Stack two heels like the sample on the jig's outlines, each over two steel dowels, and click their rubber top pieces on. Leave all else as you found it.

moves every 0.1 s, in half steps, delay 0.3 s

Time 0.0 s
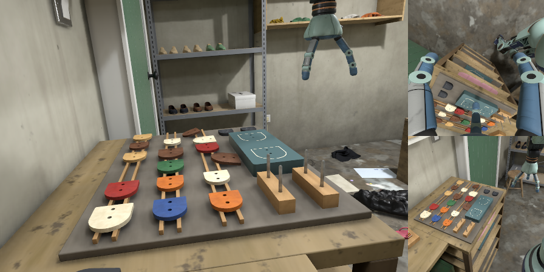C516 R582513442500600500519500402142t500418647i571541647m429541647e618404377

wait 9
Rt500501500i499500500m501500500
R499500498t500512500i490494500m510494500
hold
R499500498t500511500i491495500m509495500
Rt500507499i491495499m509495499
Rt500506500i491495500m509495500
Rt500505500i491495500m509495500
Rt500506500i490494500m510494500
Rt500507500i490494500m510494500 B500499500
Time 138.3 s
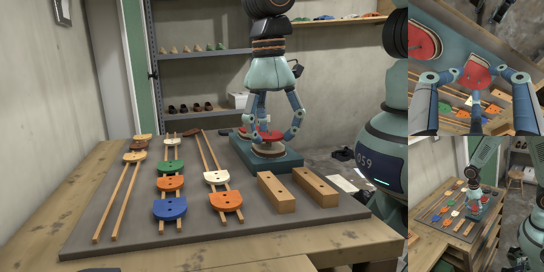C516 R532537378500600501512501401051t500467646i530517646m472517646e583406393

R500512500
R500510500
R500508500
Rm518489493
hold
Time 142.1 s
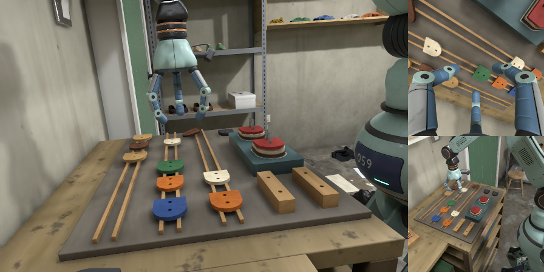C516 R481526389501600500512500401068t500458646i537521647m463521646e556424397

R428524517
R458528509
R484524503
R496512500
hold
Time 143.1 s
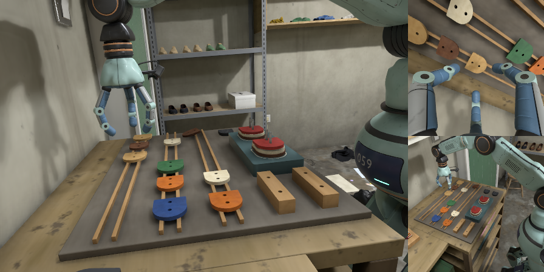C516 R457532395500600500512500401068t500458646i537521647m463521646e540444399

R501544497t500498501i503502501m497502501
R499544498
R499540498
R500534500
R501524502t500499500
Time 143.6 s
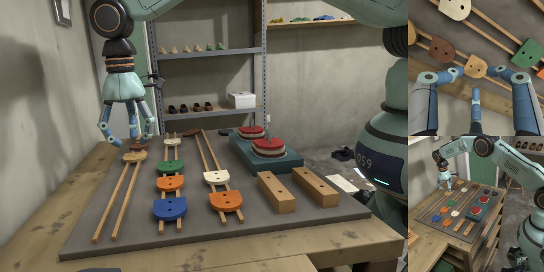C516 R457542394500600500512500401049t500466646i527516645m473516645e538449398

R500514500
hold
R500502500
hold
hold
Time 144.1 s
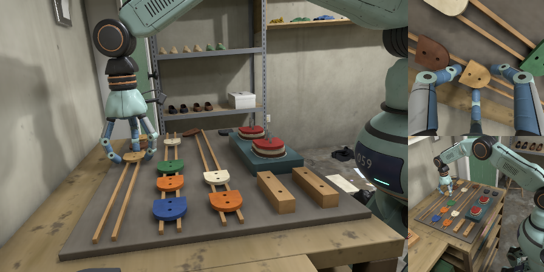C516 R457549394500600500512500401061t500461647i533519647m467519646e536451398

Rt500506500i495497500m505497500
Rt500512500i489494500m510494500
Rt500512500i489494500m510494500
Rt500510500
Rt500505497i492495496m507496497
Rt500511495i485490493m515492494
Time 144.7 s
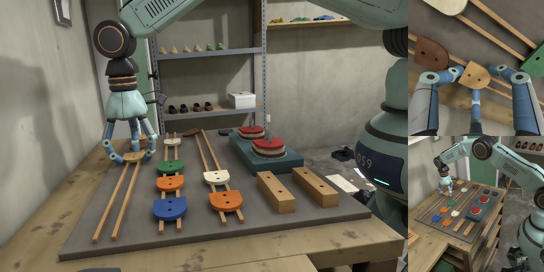C516 R457549394500600500512500401050t500467648i529517648m471517647e536451398

Rt500515493i479487489m521488490
Rt500516494i480488491m520489491
Rm519489492
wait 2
R500490500
R500478500
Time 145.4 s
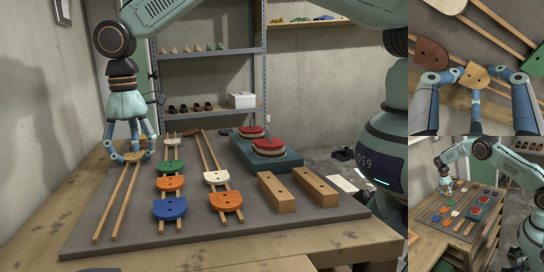C516 R457549394500600500512500401048t500468646i528516647m472516646e536451398

R506456499
R514438498
R538432491
R564436485
R584450481
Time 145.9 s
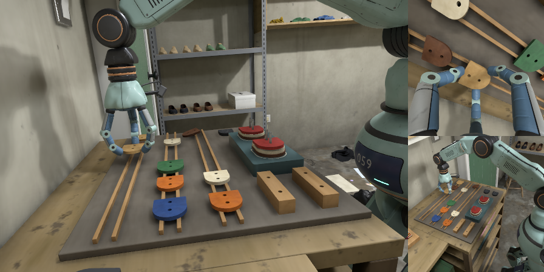C516 R458540394500600500512500401048t500468646i528516647m472516646e539445398

R594466479
R598480477
R600488476
R600494476
R600498476
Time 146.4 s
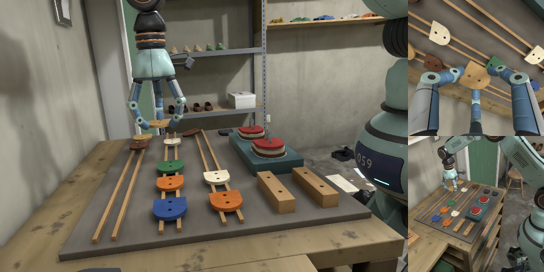C516 R480528389499600500512500401048t500468646i528516647m472516646e557423396

R602500477
R600500478
R599500479
R598500477
R592502478
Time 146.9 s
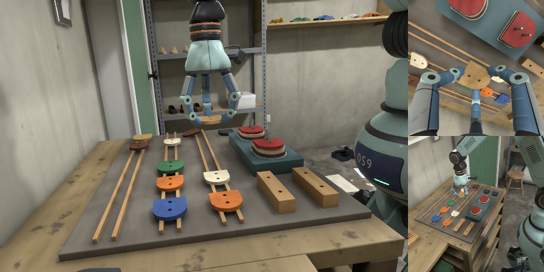C516 R508527383499600500512500401048t500468646i528516647m472516646e575409395

R580506481
R552512488
R526516494
R510512497
hold
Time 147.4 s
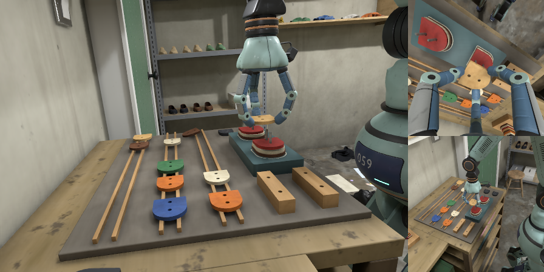C516 R531529378499600500512500401048t500468646i528516647m472516646e589403395

hold
hold
R498502501
R500506500
R500510500
R500510500
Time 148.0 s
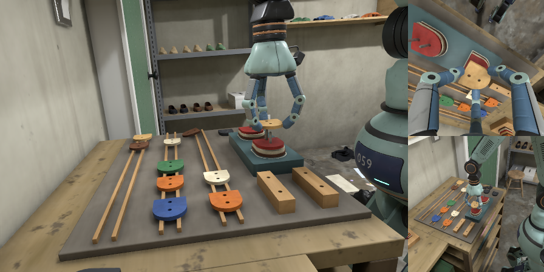C516 R532530378500600500512500401048t500468646i528516647m472516646e588403395

R500510500
R500512500
R500512500
R500510500
R500510500
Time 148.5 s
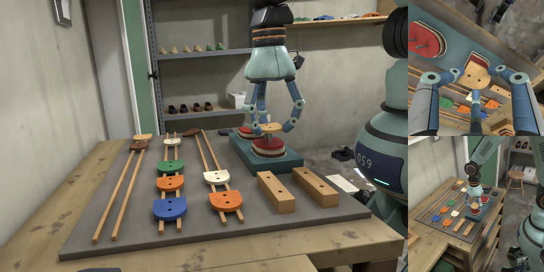C516 R532533378500600500512500401048t500468646i528516647m472516646e586404394

R500512500
R500512500i481488492m520490492
R500514500
R500514500
R500512500
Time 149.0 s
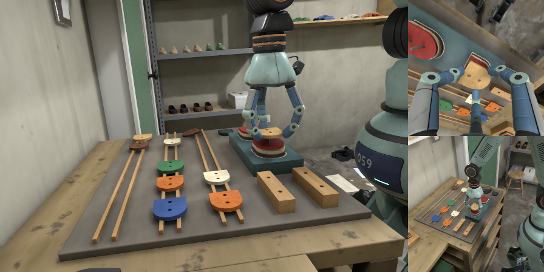C516 R532535378500600500512500401048t500468646i528516647m472516646e584405394

R500512500
R500512500
R500510500
hold
hold
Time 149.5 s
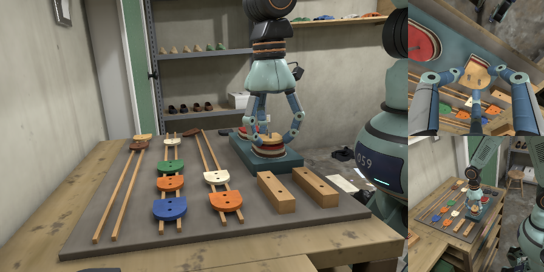C516 R532538378500600500512500401048t500468646i528516647m472517646e582406393

R500500500
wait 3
Rt500513496i482491493m516490494
Rt500505499i492496498m507496498
Rt500499500i501500500m499500500
Rt500497500i502501500m498502500
Rt500496500i504502500m496502500
Rt500492500i507504500m493504500
Ri506504500m494503500
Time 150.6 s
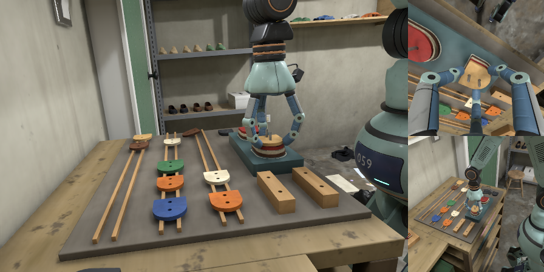C516 R532539378500600500512500401050t500467647i529516647m472517646e582406393

Rt500496500i503502500
hold
hold
hold
R500492500
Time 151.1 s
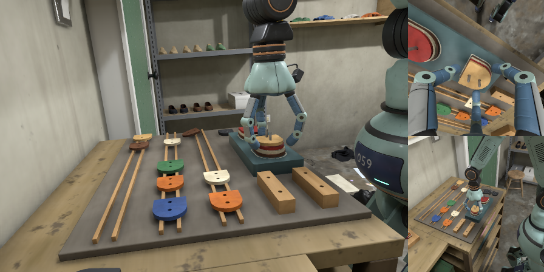C516 R532539378500600500512500401066t500459647i536520647m465521646e582406393

R500480500
R498460501
R495442504
R476446518
R453466536
R432482548
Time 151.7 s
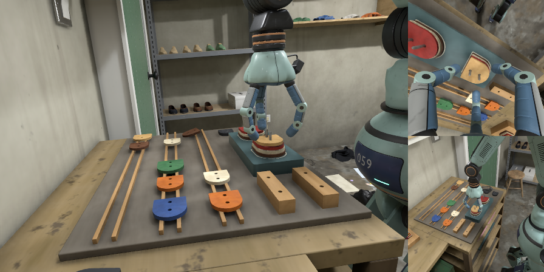C516 R531530378500600500512500401066t500459647i536520647m465521646e588403395

R421494558
R417500562
R417500562
R415500563501498502500
R417500562
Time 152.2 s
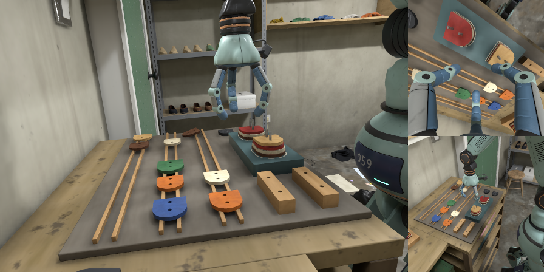C516 R516526390500600500512500401066t500459647i536520647m465521646e583405397

R417500562
R414500561
R416500561
R417500562
R417500562
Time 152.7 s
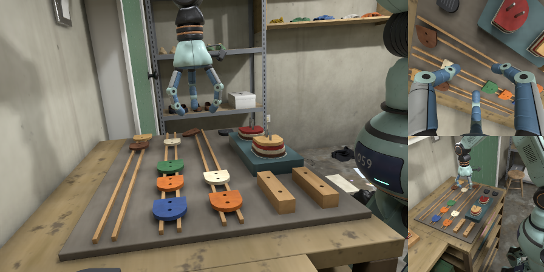C516 R490525408500600500513500401066t500459647i536520647m465521646e564417404

R415502563
R415502563
R417502562
R423510557
R431522551
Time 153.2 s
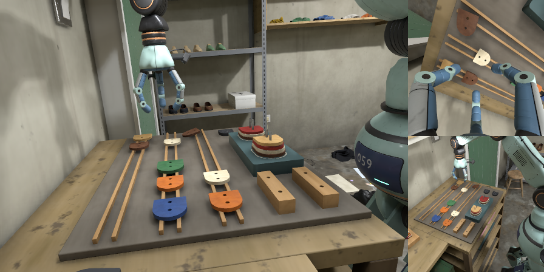C516 R466526426500600500513500401066t500459647i536520647m465521646e547434412

R453526532
R478526515
R493516503
hold
R500500500500500500500
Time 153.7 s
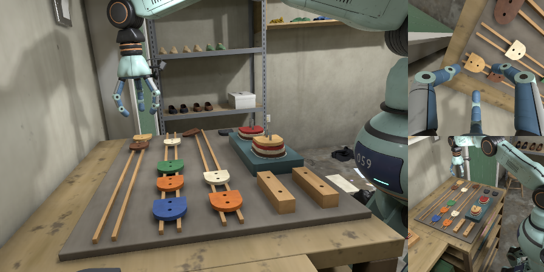C516 R452531436500600500513500401066t500459647i536520647m465521646e536455419

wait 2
R499508498t500502500i498499500m502498500
R498520496t500505499i493497498m506496499
R498532496t500502500i498499500m502499500
R498538496
R500542496i502501501
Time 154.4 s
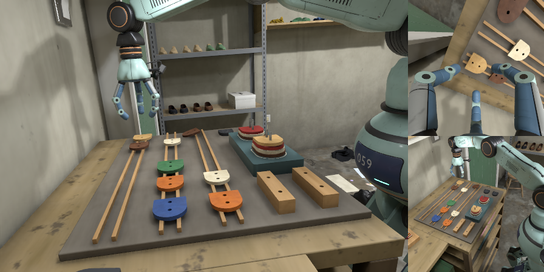C516 R451533436500600500513500401066t500459647i536520647m465521646e536456419

R500544496t500499500
R499540498
R498534501
R500524500
R500516500
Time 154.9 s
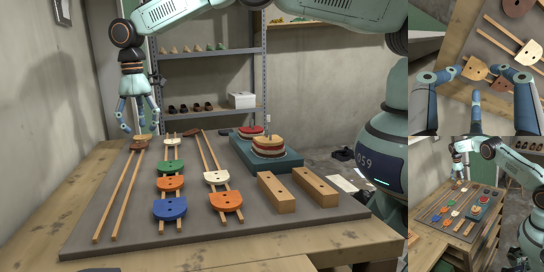C516 R451544435500600500513500401061t500461647i533519647m467520646e534461419

R500508500
hold
hold
Rt500506500i494497500m504497500
Rt500512500i489494500m510494500
